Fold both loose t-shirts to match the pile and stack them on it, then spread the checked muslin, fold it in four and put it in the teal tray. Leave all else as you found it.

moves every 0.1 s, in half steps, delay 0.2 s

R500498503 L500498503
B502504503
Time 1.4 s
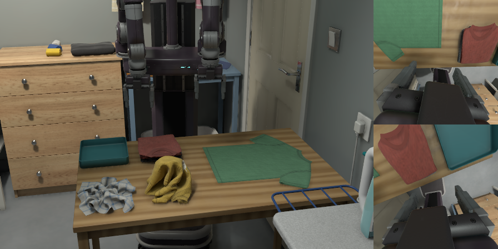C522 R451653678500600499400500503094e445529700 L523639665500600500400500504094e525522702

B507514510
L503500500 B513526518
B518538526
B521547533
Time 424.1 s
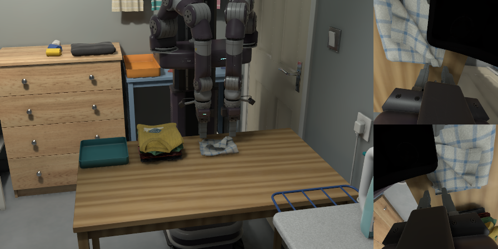C522 R517685678500600500511500401031e510559687 L548685682500600500489500599034e550559692

R502470488 L502470488
R502472488 L503472487
R503474487 L503474487
R503476487 L503478487
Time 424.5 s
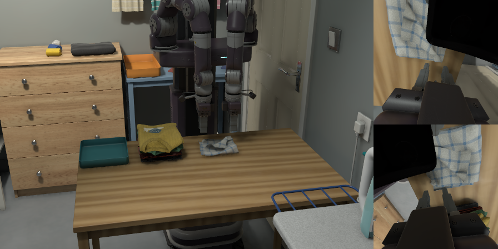C522 R518679676500600500511500401034e509553688 L548679680500600500489500599034e551553693

R502480488 L502480488
R503484490 L503484490
R502488491 L504488493
R502492494 L500490494
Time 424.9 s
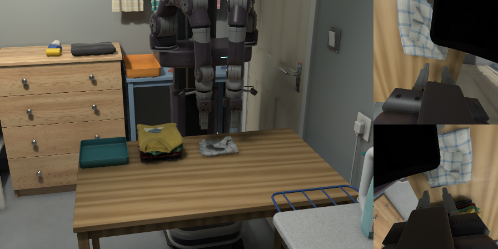C522 R518674673500600500511500401034e508549688 L549674676500600500489500599034e552549694

R501494498
hold
hold
hold
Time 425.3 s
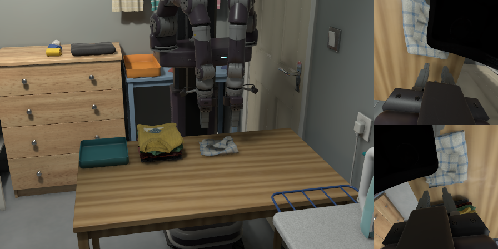C522 R519672671500600500511500401034e507548688 L549672675500600500489500599034e553547694

R503500497500504500500 L504498501
R505500491500508500500 L508496499
R509498484499514502500 L513494497
R511498478499520502500 L515494497500498500500
R513500475500526500500 L520494498
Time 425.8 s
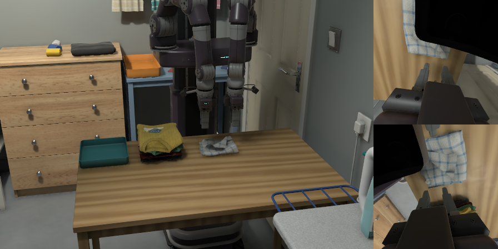C522 R519672670500600500508500400034e507548687 L550672675500600500489500599034e553547694

R513502472500530500500 L522494495
R516502469500530500500 L524494494498498499500
R517502470500532500500 L524494494
R516504472497534500500 L522494492500498500500
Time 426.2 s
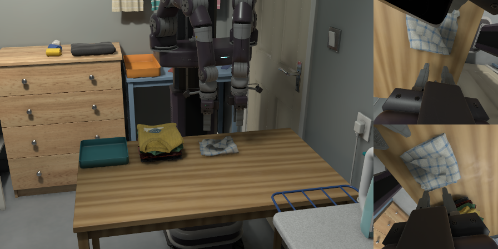C522 R522672664500600500489500401034e508550685 L554671673500600500488500599034e557546693

R516504472497534500500 L522494492
R516504472500532500500 L521496494500498500500
R515506476500532500500 L519496493
R515506476497532500500 L519498490498498499500
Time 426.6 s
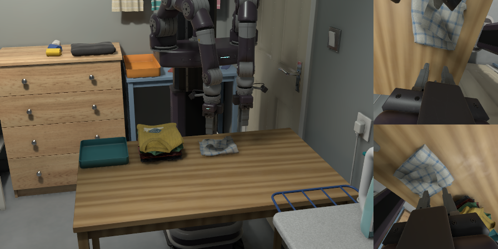C522 R526673657500600500464500407034e509553683 L559670671500600500486500599034e561546693

R514508478497532500500 L519498490
R514510480500530500500 L516498490500498500500
R514514483500530500500 L516500490500498500500
R514518480498530499500 L516500490500498500500
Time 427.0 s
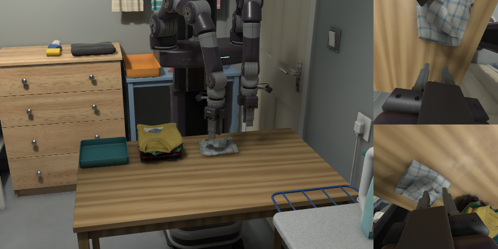C522 R529675651499600500442499419034e510557681 L564669669500600499485501599034e564546693

R513520482498530499500 L515500492500498500500
R513522485498528499500 L513502490
R513524488499526502500 L512502489498498499500
R511520491499522502500 L511500491
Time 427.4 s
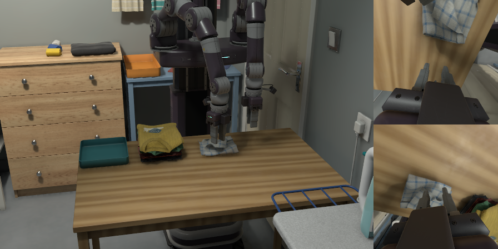C522 R532679647500600500424500435034e512563678 L567670666500600500483500599034e567547692

R508516494498518499500 L508500494500498500500
R505512494498514499500 L505500497
R503510497498510499500 L504500498
L501500498
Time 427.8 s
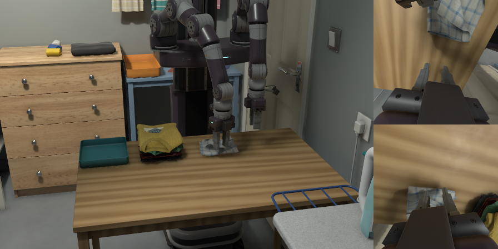C522 R535684644499600500414500449034e513570677 L570670664500600500482500598034e569548691

R499500502500502500500
hold
hold
hold
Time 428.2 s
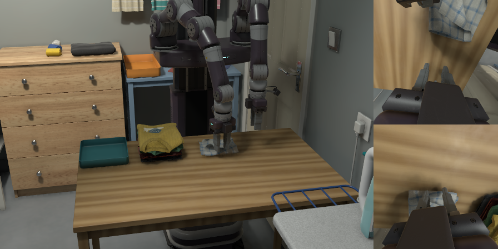C522 R535686644500600500411500454034e514571677 L570671663500600500482500598034e569549691

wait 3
R499498502 L497498503
hold
L499498502
hold
hold
R497500503
R498500506
R496502507
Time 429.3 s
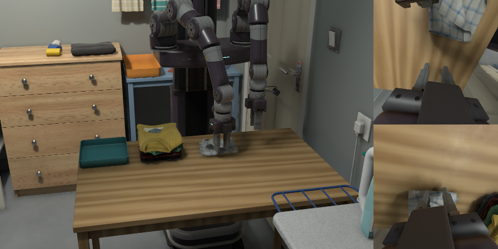C522 R535686644500600500411500453034e513571677 L570671663500600500482500598034e569549691

R496504507
R496504507
R496506507
R495508509
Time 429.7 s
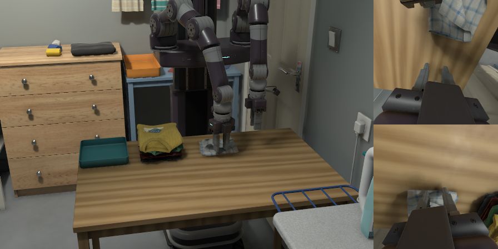C522 R535687645500600500411500453034e513572677 L570671663500600500482500598034e569549691

R495512509
R496514507
R495512509
R494508513
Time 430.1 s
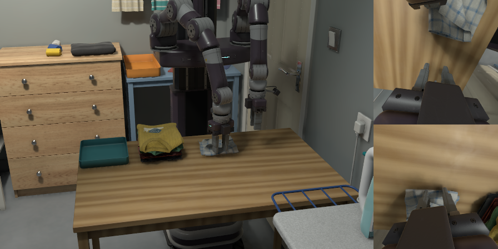C522 R534689646499600500411500453034e513573677 L570671663500600500482500598034e569549691

R490502521498500499497
R487498528498500499496
R484498531
R484498531500500500503
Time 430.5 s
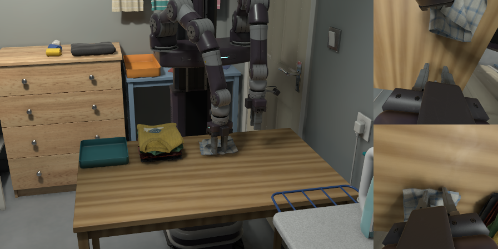C522 R533691649500600500411500453031e513573678 L570671663500600500482500598034e569549691

R483498533
R482498534
R483498536
R483498536
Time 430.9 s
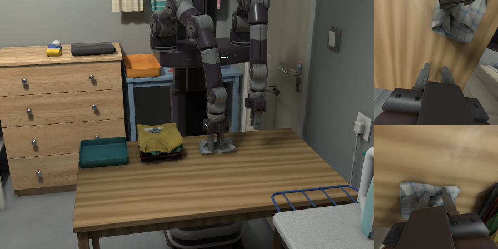C522 R529691656500600499412500453033e513570680 L570671663500600500482500598034e569549691

R483496533
R483496533
R483498536
R485498534
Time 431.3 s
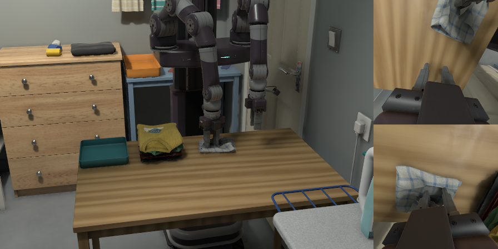C522 R526691663500600499411500453033e513567682 L570671664500600500482500598034e569549691

R482498534
R482498534
R485498534
R485498534
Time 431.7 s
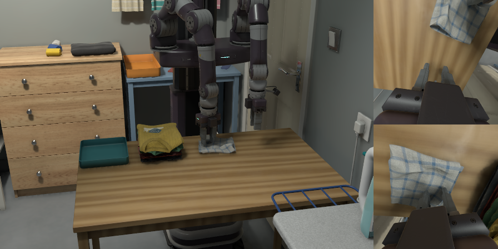C522 R522691670500600499412500453033e512566684 L570671663500600500482500598034e569549691

R485496534e491498516
R483498536e492498519
R482498537e493498518
R485498537e492498522
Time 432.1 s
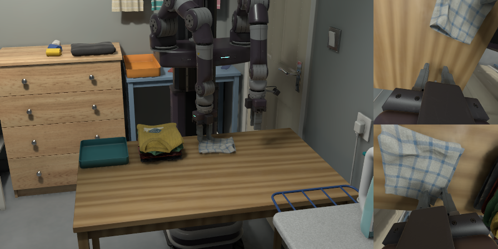C522 R519690677500600499411500454033e511564687 L570671663500600500482500598034e569549691

R486498532e489500525 Le501502498
R488496524e491498516
R489488517e493490512
R491474511e488476514
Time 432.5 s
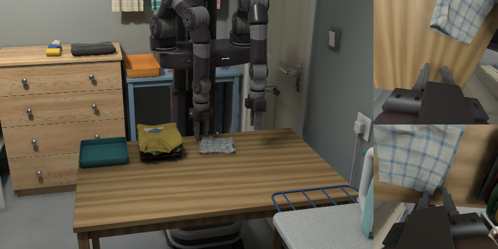C522 R515690685500600499411500453033e509564693 L570671663500600500482500598034e569549691

R494464508
R495460506502498501500
R493460502502492501500e497462495 Le499502502
R497464495500486500500
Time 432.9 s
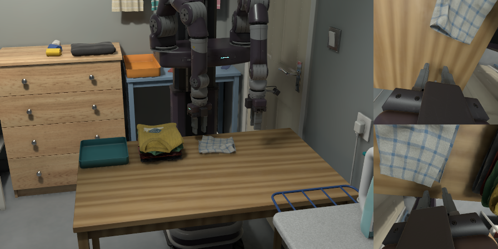C522 R514685687500600499411500454033e506559696 L570670663500600500482500598034e569549691

R498470490500484500500e495472493 Le499500502
R499474486500484500500
R500476484500486500500e488484498
R500478484500486500500
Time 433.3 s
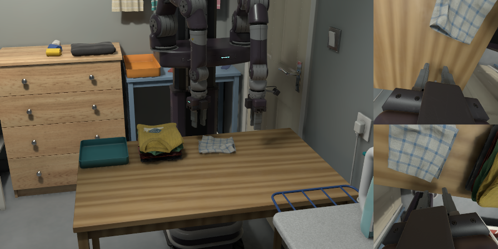C522 R513677686500600499416500446033e506551696 L570671664500600500482500598034e569549691

R499480486500488500500
R499484486500490500500
R500488487500492500500
R501490490
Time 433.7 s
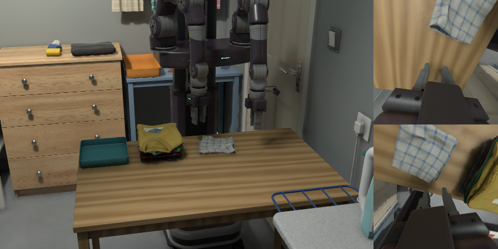C522 R513673682500600499422500437033e504547695 L570670663500600500482500598034e569549691

R501492496500498500500
R500496500
hold
hold
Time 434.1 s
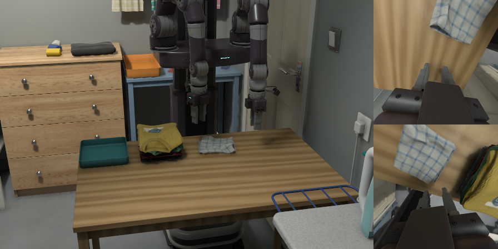C522 R513671680500600500425500434033e503546695 L570671663500600500482500598034e569549691

R501500493500494500500 L496498499
R502500486500488500500 L491498495
R504500480500482500500 L485500493500502500500
R505500473500476500503 L481502492500504500500
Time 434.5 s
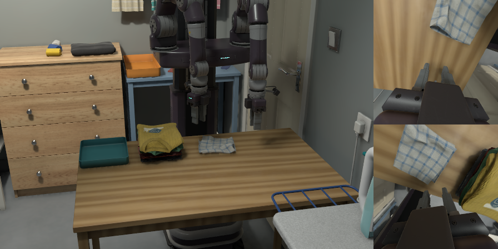C522 R513671679500600500427500431033e503546694 L570670663500600500482500598034e569549691

R506502465500472500500 L479504490500504500500
R508504462500468500500 L475506489500504500503
R507506464500466500500 L473508488500504500500
R507506464500466500500 L473508488500504500500
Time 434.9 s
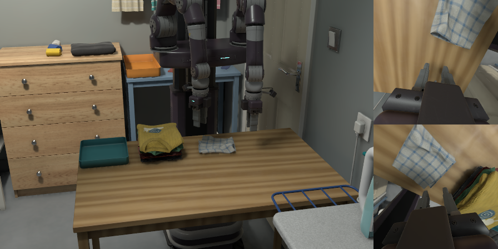C522 R514671672500600500442500419036e502547691 L565671661500600500484500599034e566550690

R507506467500468500500 L474510491500504500500
R506508468500468500500 L474510491500504500500
R506510468500468500500 L472512492500504500500
R507514470498470499503 L472514492499504502500
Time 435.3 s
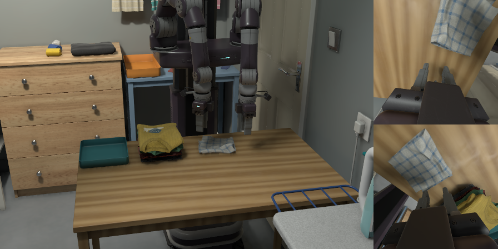C522 R516673663500600501465501406036e503551687 L559674658500600500488500599037e562554689

R506518471498470499500 L472518492499504502500
R506522474498470499500 L472518492500504500503
R506522477498474499500 L475518495500504500500
R505520481499478502500 L478516495499504502500
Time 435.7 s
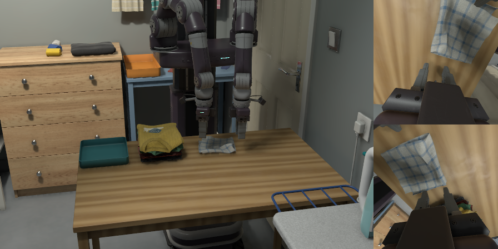C522 R518677656500600501489501401039e503556683 L553678656500600500491500600037e558558688

R503516487499482502500 L483512496
R504510493498488499500 L488508498498502499500
R503504497498494499500
hold
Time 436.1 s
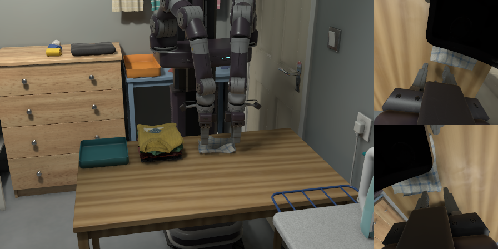C522 R519681652500600500505500400039e504562680 L549681654500600500493500600040e554562687

hold
hold
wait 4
R497510503 L499510502
R495522503 L497524500
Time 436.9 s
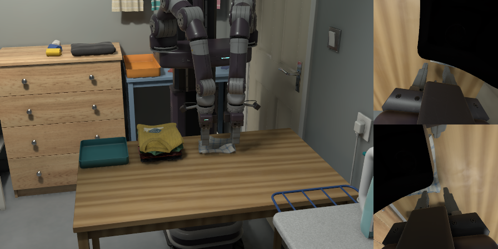C522 R519682652500600500506500400039e504562680 L548682654501600500493500600040e554563687

R493530502 L494532500
R495532503 L494534500
R495530503 L496530502500500503500
R496524502 L496524502
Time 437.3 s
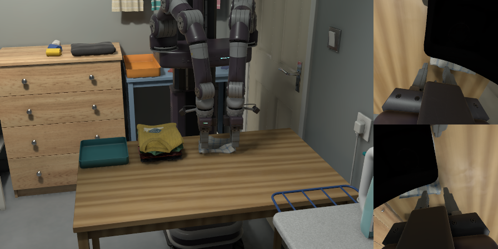C522 R518686652500600500506500400039e504566679 L548686654501600500493500600040e553567686

R499512502 L497514503500500500500
R499502502
hold
R500498503
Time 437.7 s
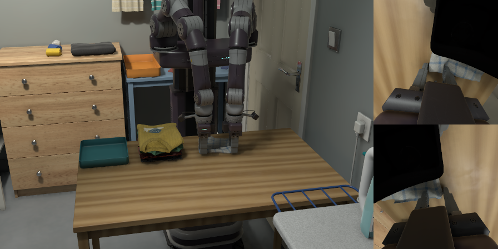C522 R517692652500600500506500400039e504571678 L547692654500600501494499600040e553573685

hold
hold
hold
R502498501
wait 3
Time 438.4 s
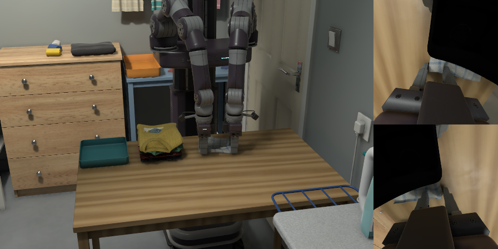C522 R517692652500600500506500400039e504571678 L547692654500600500494500600040e553573685

hold
R499502502 L500502500
R499504502 L500504500
R502504501 L500504503
R502502501 L500502503
R500502503 L500502503
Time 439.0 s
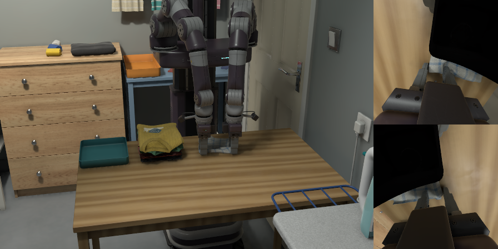C522 R517693652500600500506500400039e504572678 L547693654500600501494499600040e553573685

R499504502 L500502503
R499504502 L500504503
hold
hold
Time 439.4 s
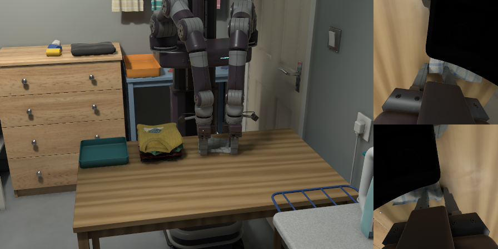C522 R517693652500600500506500400039e504573678 L547693654500600500494500600039e553574685

R500504503500500500500
hold
hold
R499504504500500500496 L499502504498500499495
R499504507 L501502508
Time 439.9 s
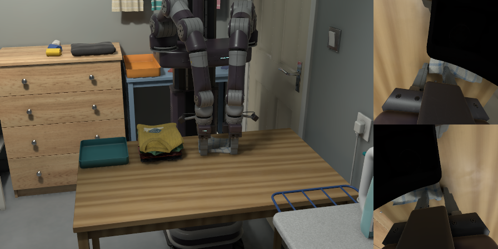C522 R517693652500600500506500400039e504573678 L547693654500600501494499600040e553574685

R499502510498500499495 L499504510500500500491
R499502510 L501504508
R499504507499500502493 L501502508500500500493
R499504507
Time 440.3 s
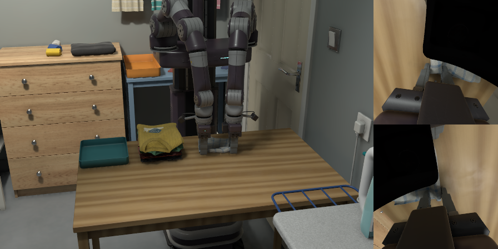C522 R517693653500600501507500400030e504572678 L547693655500600500494499600030e552574685

R499504507500500500497 L500504506498500499497
L499504507
R499504507500502500495 L499504507500500500494
R498504509 L501504508
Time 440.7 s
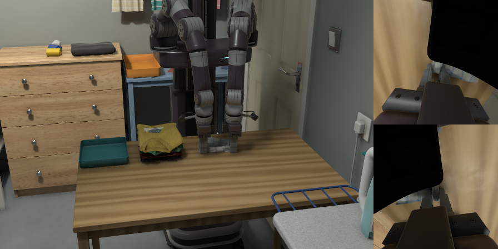C522 R517693654500600500507500400021e504572678 L547693656500600500494500600021e552573686

R498504509500500500494 L501504508500500500495
R498504509 L501504508
R498504509500500500494 L501504508500500500494
R498504509500500500494 L502504507500500500494
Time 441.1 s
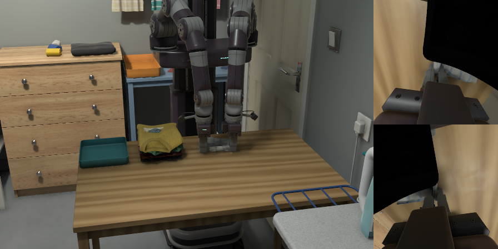C522 R517693655500600500506500400013e504572679 L546693657500600500494500600012e552573686

R499504507500500503495
R498504506500500503495
R498504506500500500495
hold
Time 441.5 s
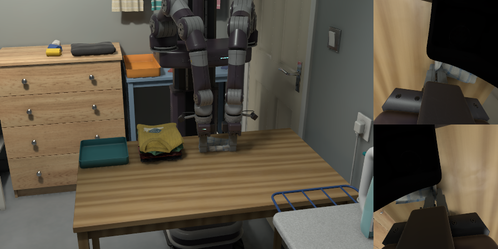C522 R517693655500600500506500400010e504572679 L546693657499600500494500600008e552573686

hold
R498498509 L502498510
R498490512502500501500 L501490514
R500482516 L501480514
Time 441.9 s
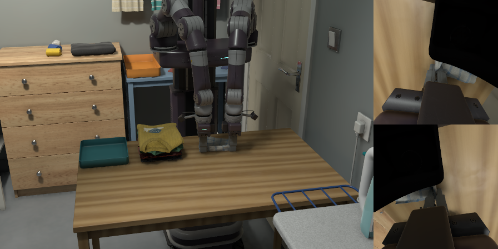C522 R517693655500600500506499400009e504572679 L546693657499600500493500600008e552573686

R499472520 L500470516
R498462522 L499460520
R498454522 L499454520501502498500
R499448517 L499450517
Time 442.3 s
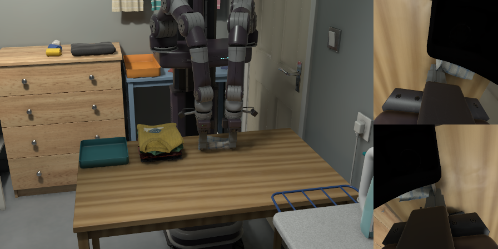C522 R517689658500600500506500400005e505567681 L547690660500600500494500600004e552568687

R499444510502498501490 L497446513
R498440506 L497440510500498500500
R499438504502498501500 L498438509500496500500
R499436504502496501500 L499438507
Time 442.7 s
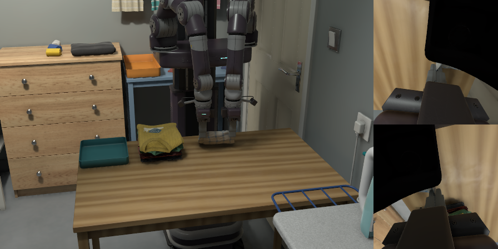C522 R517678661500600500507500400004e504556684 L546679663500600500494500600004e551557690

R497436503500496500500 L498438506501498498500
R496438499500498500500 L496438502501496498500
R493440496502496501500 L494438498500496500500
R488440490 L488440493500496500500
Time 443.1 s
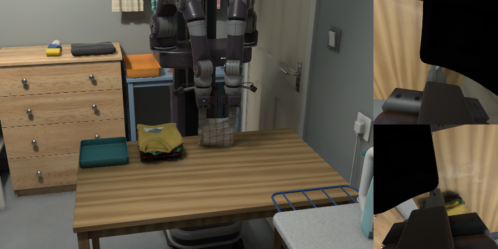C522 R516664662500600500509500400003e501544689 L546665665501600500492500600004e552545695

R483440483500496500500 L482440487500496500500
R477442475500496500500 L474440481500496500500
R471446473500496500500 L470444477502496501500
R469454471500496500500 L468454476502496501500
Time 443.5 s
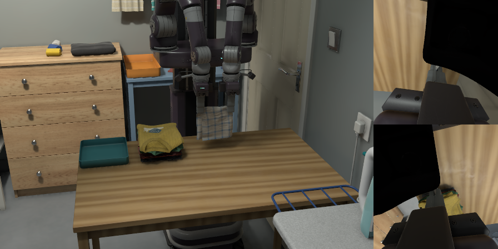C522 R514651659500600500512500401003e497534693 L543651663501600500489500599004e551535700

R466464472502496501500 L465464476500496500500
R463472472 L461472478500496500500
R461480475499496502500 L458478478500496500500
R455482475 L456482478500496500500
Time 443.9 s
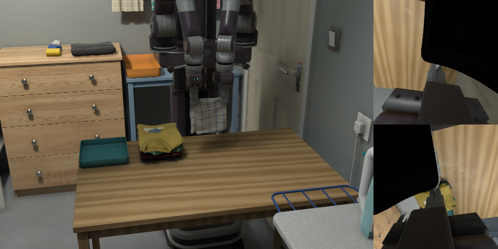C522 R507640653500600501515501401003e491529693 L536641657500600500486500599004e549531702

R452484476500496500500 L451486480
R453488479 L450488479500498500500
R454490480499498502500 L453492481499496502500
R459494481499498502500 L459494484
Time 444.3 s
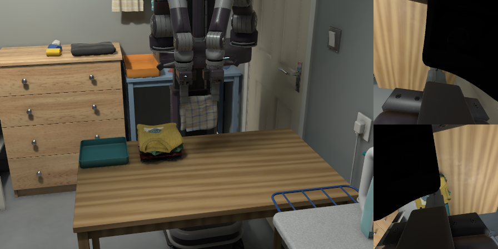C522 R497636647500600501518501402003e485528692 L525637652501600501483500599004e544533701

R466496485 L465496486500498500500
R475496489499498502500 L474496491
R482496493 L483498496
R491498498 L493498499
